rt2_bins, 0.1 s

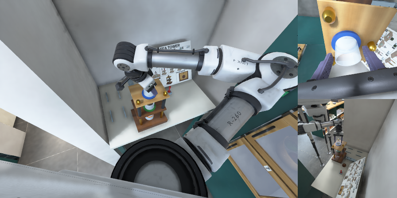R 595 67 1043, 31 -26 -91, 65 76 0, 68. Base. Head 9 54. Camera 242 12 1449, 58 10 -81, 16 -99 0

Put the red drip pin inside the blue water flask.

0 128 128 130 128 128 128 96 128 128 128 128 128
